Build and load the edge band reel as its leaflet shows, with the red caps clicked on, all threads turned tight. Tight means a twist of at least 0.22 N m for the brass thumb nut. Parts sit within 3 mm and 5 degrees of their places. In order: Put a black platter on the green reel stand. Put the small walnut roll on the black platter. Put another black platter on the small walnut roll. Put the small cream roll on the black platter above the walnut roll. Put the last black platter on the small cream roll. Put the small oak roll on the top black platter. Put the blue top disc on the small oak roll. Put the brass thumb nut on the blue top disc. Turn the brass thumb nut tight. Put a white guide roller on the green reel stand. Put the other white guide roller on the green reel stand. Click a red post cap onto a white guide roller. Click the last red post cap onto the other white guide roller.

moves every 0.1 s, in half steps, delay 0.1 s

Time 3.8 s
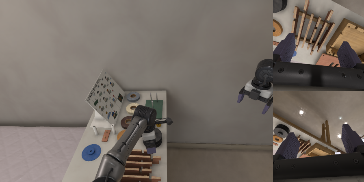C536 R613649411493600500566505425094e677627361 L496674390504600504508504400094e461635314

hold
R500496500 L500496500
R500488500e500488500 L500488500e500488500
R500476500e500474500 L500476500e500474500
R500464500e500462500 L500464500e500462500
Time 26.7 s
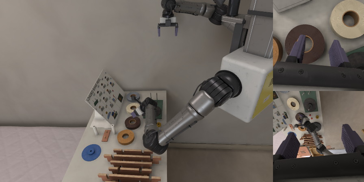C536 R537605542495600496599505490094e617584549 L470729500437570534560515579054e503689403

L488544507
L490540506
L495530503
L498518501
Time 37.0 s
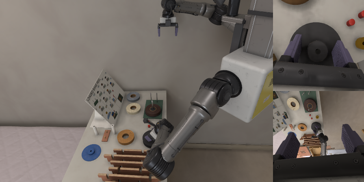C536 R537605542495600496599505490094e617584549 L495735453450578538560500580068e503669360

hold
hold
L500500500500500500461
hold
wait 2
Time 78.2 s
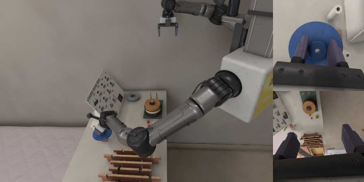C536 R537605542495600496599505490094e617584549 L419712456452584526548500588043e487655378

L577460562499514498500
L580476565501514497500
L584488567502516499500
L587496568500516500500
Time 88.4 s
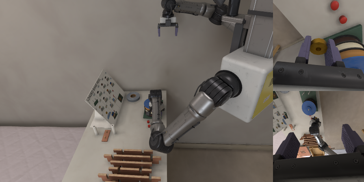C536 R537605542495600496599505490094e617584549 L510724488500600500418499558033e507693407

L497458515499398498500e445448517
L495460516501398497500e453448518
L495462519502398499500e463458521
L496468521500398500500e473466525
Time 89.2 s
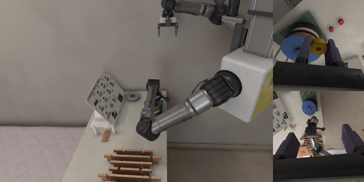C536 R537605542495600496599505490094e617584549 L507712498500600500437500422033e495679419

L491498544500398500500e507502542
L491500544500398500500e512504541
L488498544500398500500e511502540
L492500543500398500500e514502541
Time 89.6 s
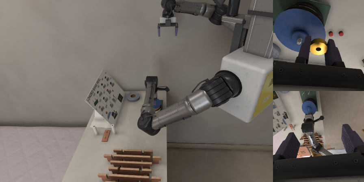C536 R537605542495600496599505490094e617584549 L505712508500600500507500400033e497680428

L493498541501404502500e518506540
L491500537501412502500e522514536
L494500526500434500500
L496500518500456500500
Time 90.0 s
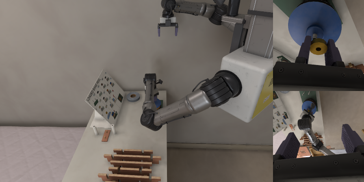C536 R537605542495600496599505490094e617584549 L504712515500600500564500424033e501682436

L498500508501478502500
L499500503
hold
hold
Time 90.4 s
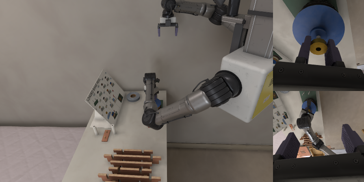C536 R537605542495600496599505490094e617584549 L504712517499600500572500430033e502683437

L501504502
L501508502
L500510500499500498500
L500510500
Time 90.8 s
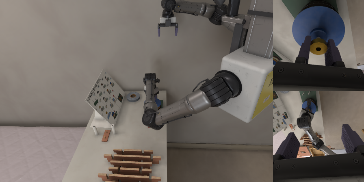C536 R537605542495600496599505490094e617584549 L504713517500600500572500430033e503683437

L500508500
L500508500
L500506500
L500504500
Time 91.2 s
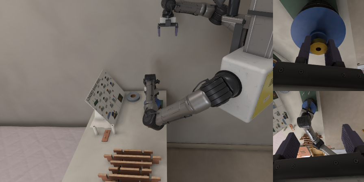C536 R537605542495600496599505490094e617584549 L504715517500600500572500430033e503684437

L500502500
hold
hold
hold
L500500500500548500500
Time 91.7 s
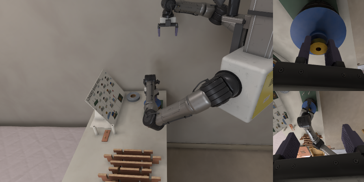C536 R537605542495600496599505490094e617584549 L504716517500600500572500430033e503684436

L500502500500598500500
L500502500502618499500
L500500500502616499500e470464496
L500500500500616500500
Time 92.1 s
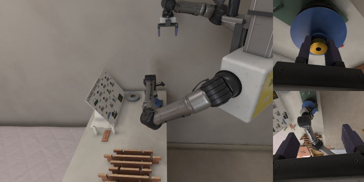C536 R537605542495600496599505490094e617584549 L504716517500600500513500401033e498678436

L500500500500618500500
L500500500500618500500
L500500500500620500500
L500500500500620500500
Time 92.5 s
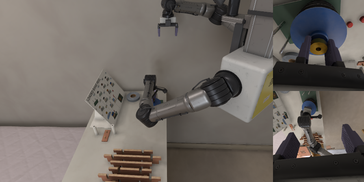C536 R537605542495600496599505490094e617584549 L504716517500600500433500426033e494672435

L500500500500618500500
L500500500500618500500
L500500500500618500500
L500500500500618500500e484470504
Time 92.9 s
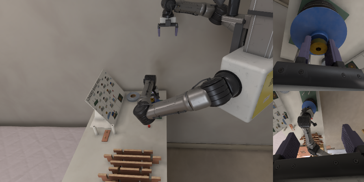C536 R537605542495600496599505490094e617584549 L504716517500600500400500504033e491667436

L500500500500618500500
L500500500500618500500
L500500500500620500500
L500500500500620500500
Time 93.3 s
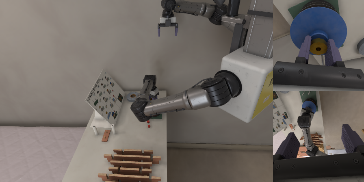C536 R537605542495600496599505490094e617584549 L504716517500600500439500579033e488662437

L500500500500618500500
L500500500500618500500
L500500500500618500500
L500500500500618500500e492476507
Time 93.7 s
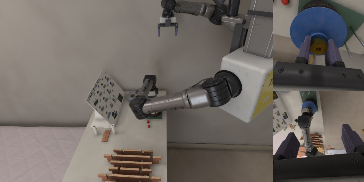C536 R537605542495600496599505490094e617584549 L504716517500600500522500598033e487658438

L500500500500618500500
L500500500500620500500
L501500502500612500500
L501500502500570500500
